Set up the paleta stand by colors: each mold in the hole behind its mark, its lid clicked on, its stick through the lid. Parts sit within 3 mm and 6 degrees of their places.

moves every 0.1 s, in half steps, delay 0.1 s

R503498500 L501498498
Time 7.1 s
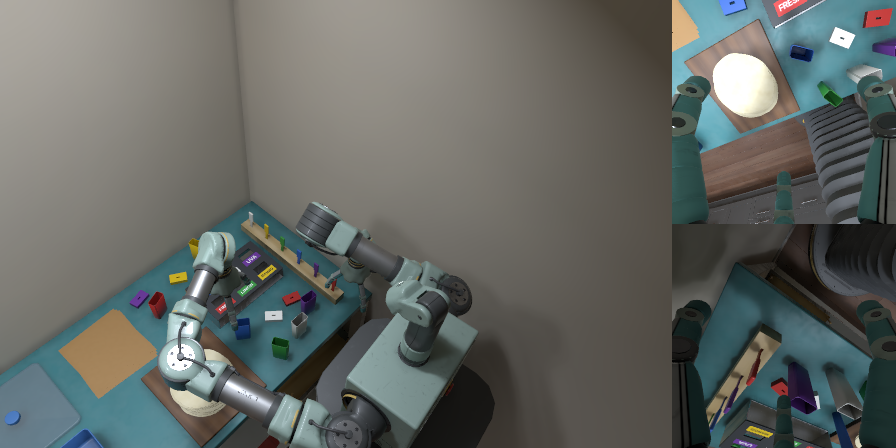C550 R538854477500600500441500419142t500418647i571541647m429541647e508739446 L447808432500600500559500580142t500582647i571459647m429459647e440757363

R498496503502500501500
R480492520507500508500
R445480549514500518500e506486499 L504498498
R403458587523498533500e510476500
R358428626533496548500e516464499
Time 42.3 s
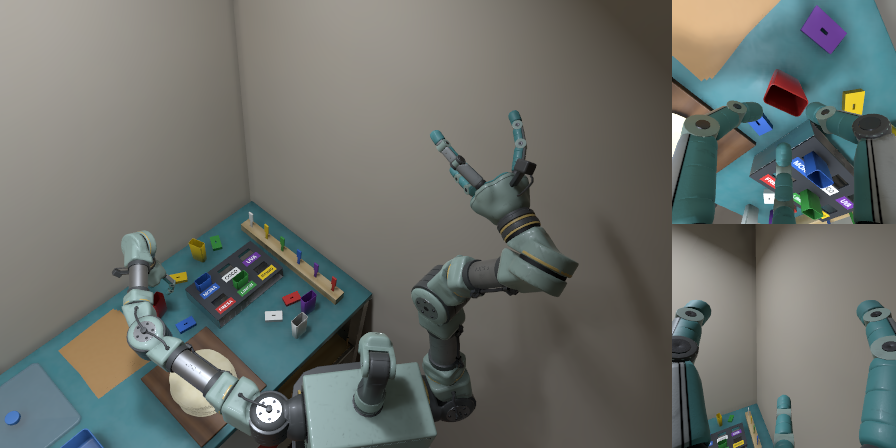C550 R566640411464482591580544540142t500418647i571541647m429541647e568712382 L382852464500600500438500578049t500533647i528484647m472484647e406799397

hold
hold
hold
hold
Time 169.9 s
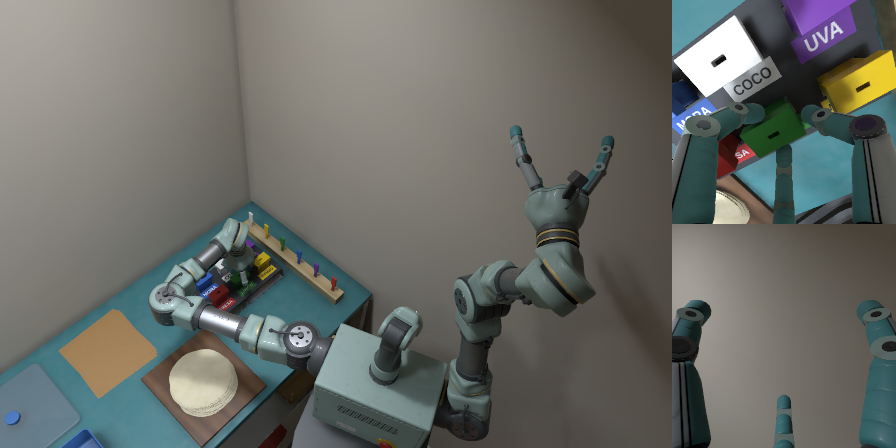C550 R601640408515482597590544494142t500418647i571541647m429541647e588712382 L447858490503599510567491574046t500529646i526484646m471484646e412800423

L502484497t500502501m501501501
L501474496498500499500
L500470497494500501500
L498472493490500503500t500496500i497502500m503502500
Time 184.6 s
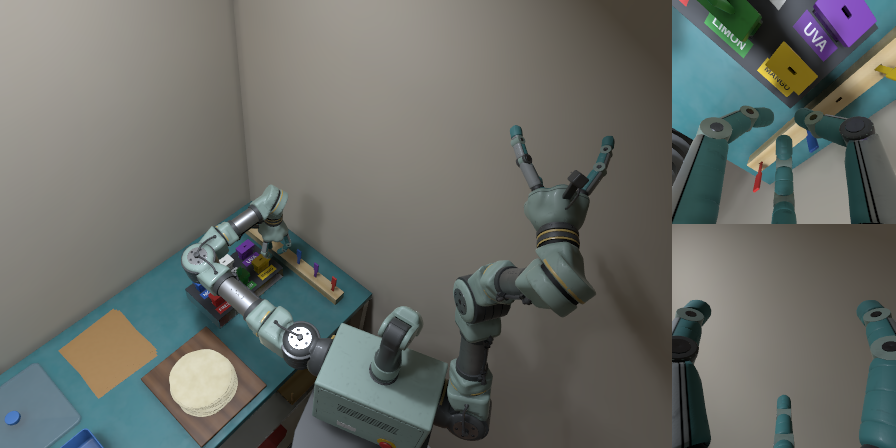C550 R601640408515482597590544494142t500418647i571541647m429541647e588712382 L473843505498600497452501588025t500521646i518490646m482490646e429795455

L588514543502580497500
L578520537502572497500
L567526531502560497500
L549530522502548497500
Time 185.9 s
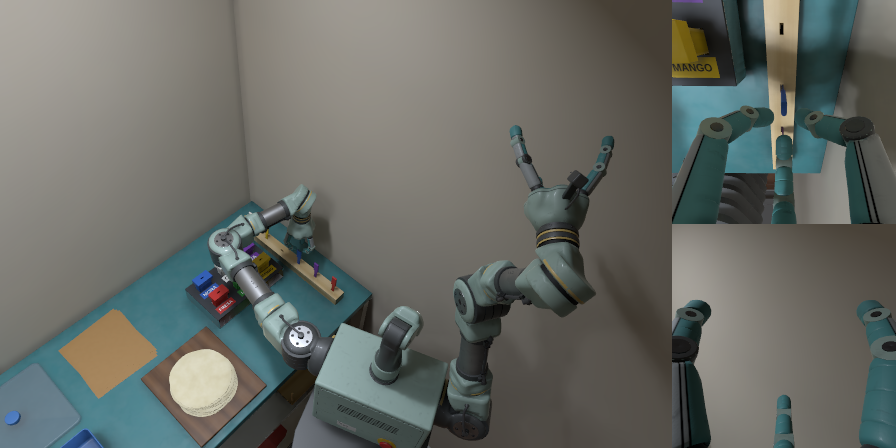C550 R601640408515482597590544494142t500418647i571541647m429541647e587712382 L494852516500600500519500598025t500521646i518490646m482490646e442797468

L501542498500496500500
L501544498
L501538498t500497500i497502500m503502500
L501528498t500496500i496502500m504502500
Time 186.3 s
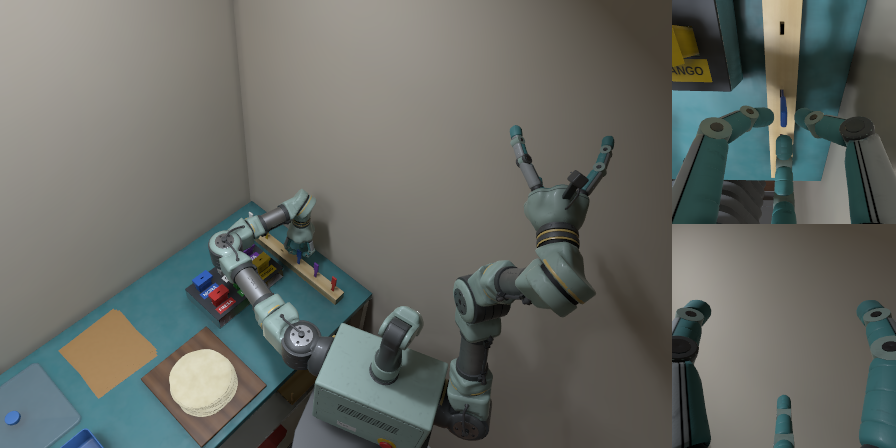C550 R601640408515482597590544494142t500418647i571541647m429541647e587712382 L494859516500600500517500598025t500520646i518490646m482490646e442800468

L501518496i496502500
Lt500496500i496502500m504502500
Lt500496500i496502500m504502500
Lt500496500i496502500m504502500
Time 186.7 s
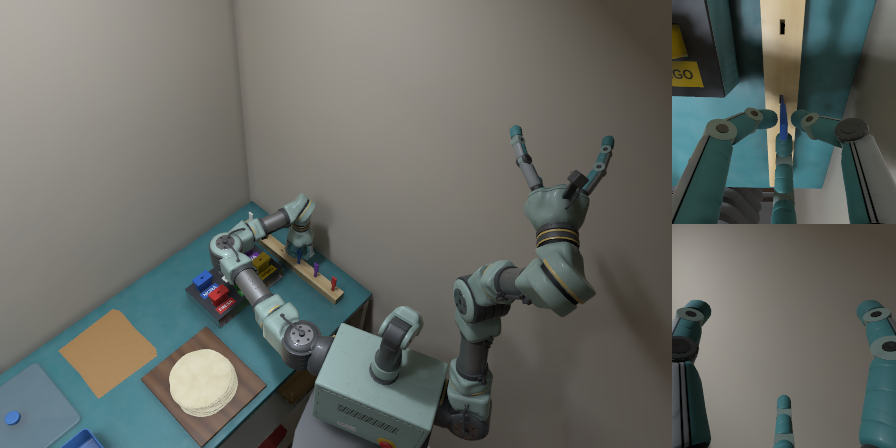C550 R601640408515482597590544494142t500418647i571541647m429541647e587712382 L494862516500600500517500599015t500515646i513493647m487492646e442801468

L501498498t500496500i496502500m504502500
Lt500496500i496503500m504503500
Lt500501500i499500500m504503500
Lt500491495i487508492m512507492
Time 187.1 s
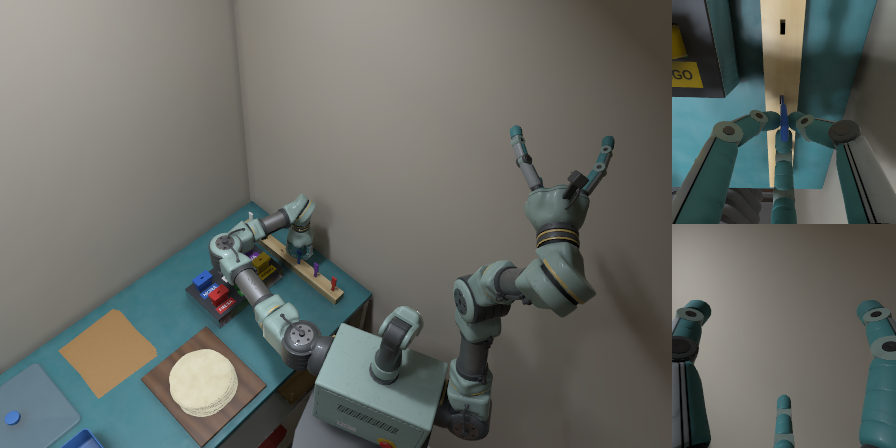C550 R601640408515482597590544494142t500418647i571541647m429541647e587712382 L494862516500600500517500599008t500512647i510494647m490494647e442801468

Lt500480488i475515480m524514481
L501490496t500472480i467520468m531517470
L501476496m529516472
L500456497t500473481i471523470m525514477
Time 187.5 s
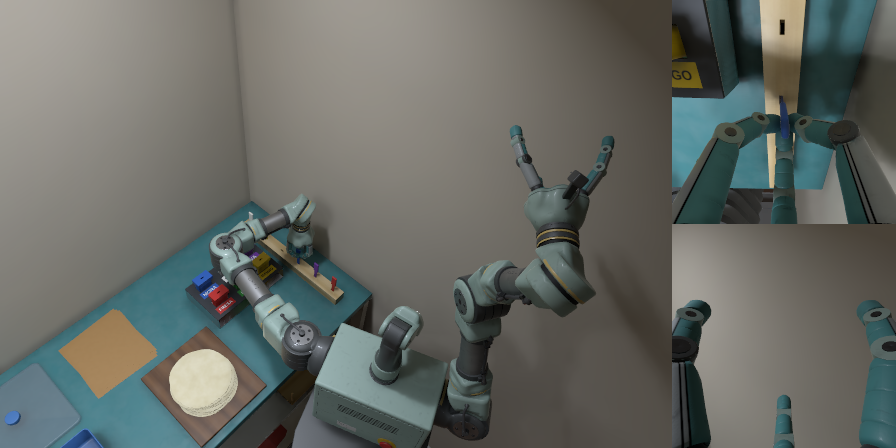C550 R601640408515482597590544494142t500418647i571541647m429541647e587712382 L494862516500600500517500599000t500509645i504493644m497499642e442801468

L501434498i474522471m527514473
L498414496500494500500t500480487i479519478m523511480
L490396493500484500500t500503503i506503504m496495505
L471390485500470500500t500501503i505505504m498496505
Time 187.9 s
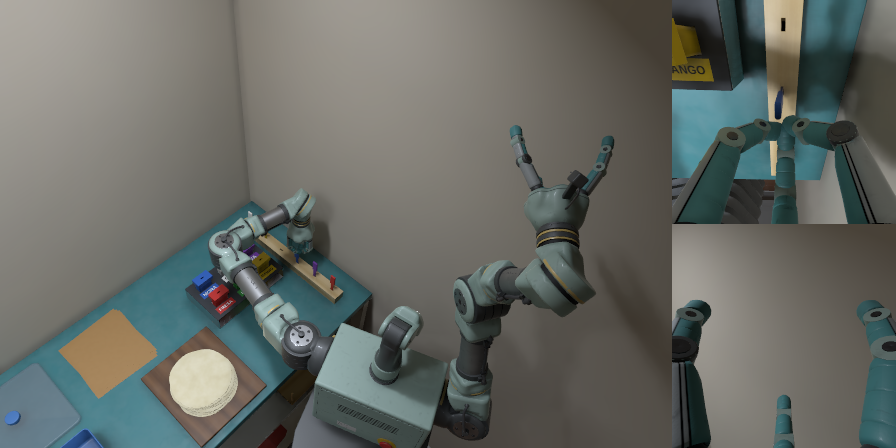C550 R601640408515482597590544494142t500418647i571541647m429541647e587712382 L494854516500600500517500599000t500507644i500492643m498501642e442798468

L457404480499464502500t500499502i503506503
L463438482499472502500t500494500i499506500m501498502
Lt500494499i497504498m502500500
Lt500484490i479512485m519510487
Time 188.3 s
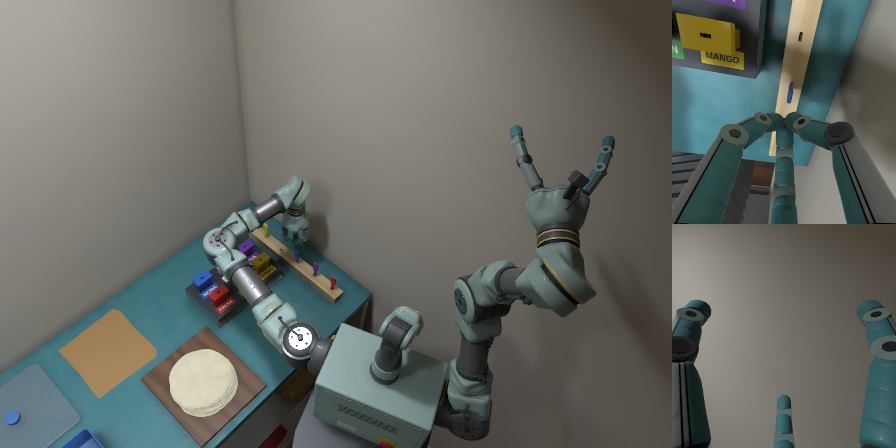C550 R601640408515482597590544494142t500418647i571541647m429541647e587712382 L488840514500600500501500600000t500510648i507495648m494497647e439792465

L500494497500498500500t500483489i477513484m521512485
L501496498t500490495i486508492m512507493
Lt500497498i494504497m505503497
hold
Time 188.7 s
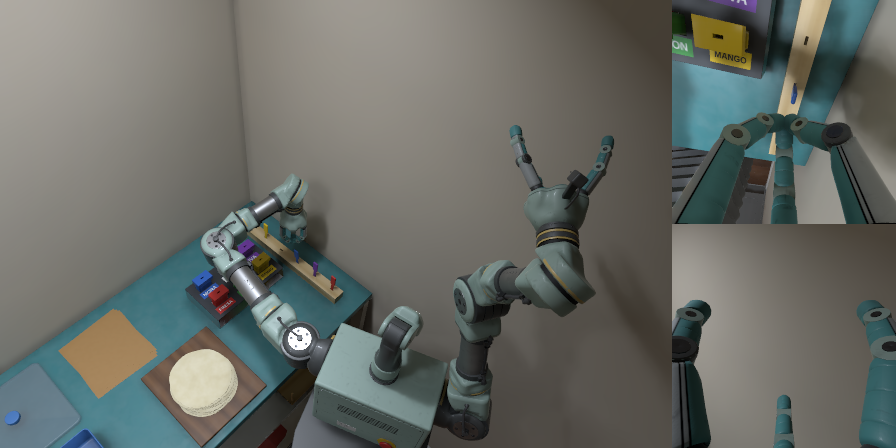C550 R601640408515482597590544494142t500418647i571541647m429541647e587712382 L488839514500600500498500600000t500508647i506497647m495497647e439791465

Li494503496m505503497
L507498500500502500500t500498498i497502497m502501498
L516500505500506500500t500505499i504497498m495497499
L524514508500514500500t500511500i511494500m488493500
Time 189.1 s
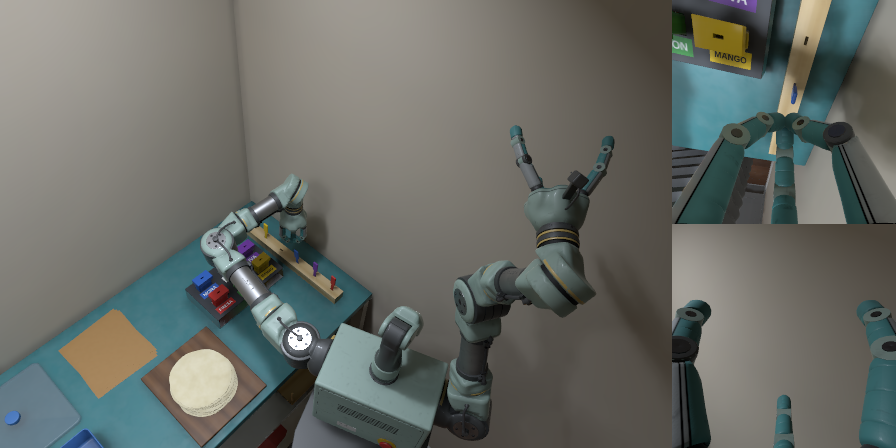C550 R601640407515482597590544494142t500418647i571541647m429541647e587712382 L488839514500600500499500600000t500509647i507497647m494497646e439791465

L524532508500520500500t500512500i512493500m487493500
L519548505500524500500t500508500m491494501
L513558503501524498500t500503500i504497500
L508552499501522498500
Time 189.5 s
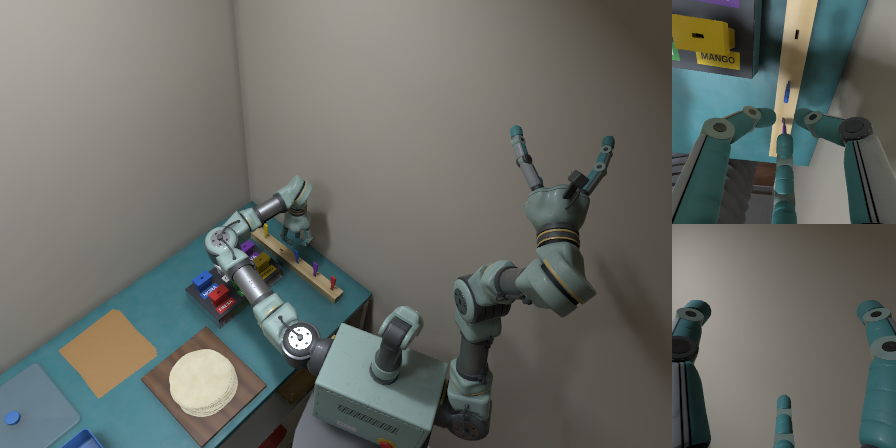C550 R601640408515482597590544494142t500418647i571541647m429541647e587712382 L491843515500600499507501600024t500521647i517491647m483491646e441793467

L504540498503518500500
L501524498
Lt500499500i499500500m501500500
L501502498500502500500
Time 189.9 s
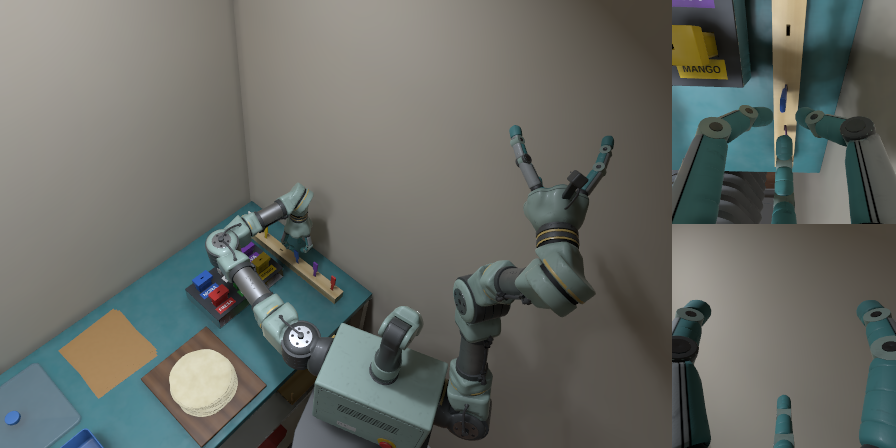C550 R601640408515482597590544494142t500418647i571541647m429541647e587712382 L492850516500600500517500598027t500522647i518490647m481490647e441796467

hold
hold
hold
L501508496
L501520496500502500500
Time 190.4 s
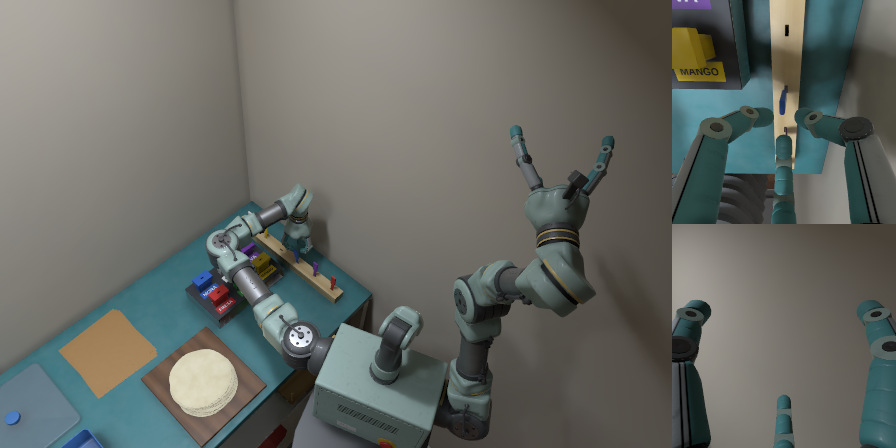C550 R601640408515482597590544494142t500418647i571541647m429541647e587712382 L492851516500600500518500598025t500521647i518490647m482490647e441796467

L499536494
L500544497
L500546497
L500540497t500496500i496502500m504502500
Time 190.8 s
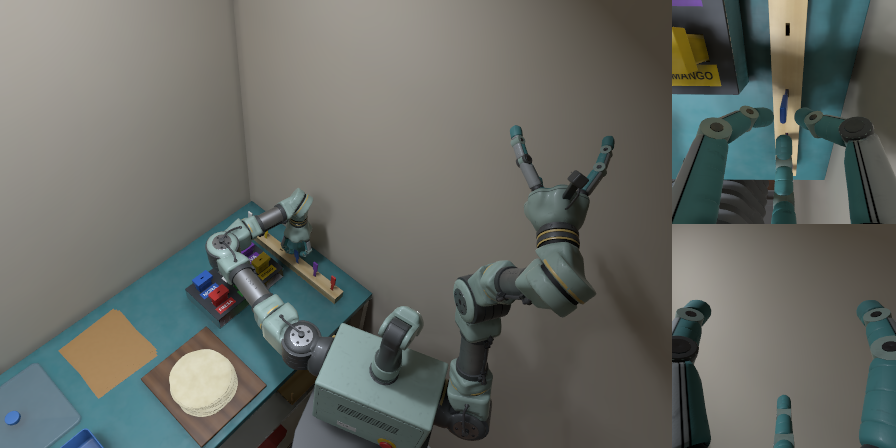C550 R601640408515482597590544494142t500418647i571541647m429541647e587712382 L491858516500600500519500598025t500521647i518490647m482490647e441799467

L501528496t500495500
L501518496t500495500i496503500m504503500
L502508497t500495500i496503500m504503500
Lt500495500i496503500m504503500
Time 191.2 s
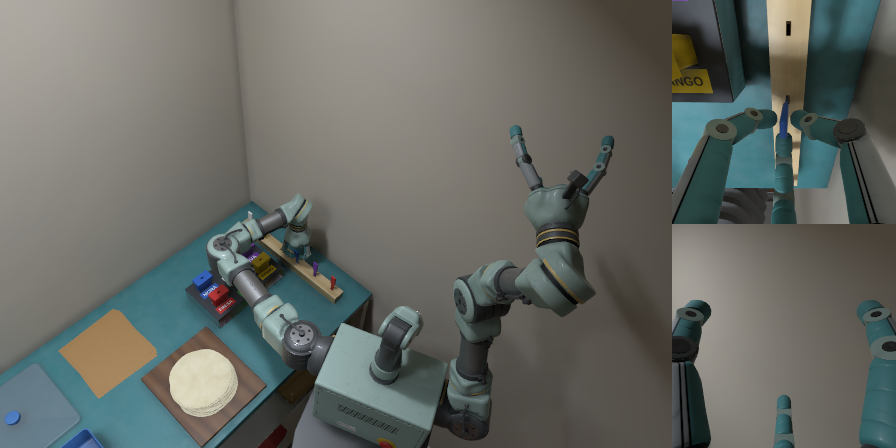C550 R601640408515482597590544494142t500418647i571541647m429541647e587712382 L491862515500600500519500598014t500515647i513493647m487492647e441801467

Lt500495500i495502500m505503500
Lt500495500i495502500m505503500
Lt500500499i499500500m505503500
Lt500493497i491506495m509505495
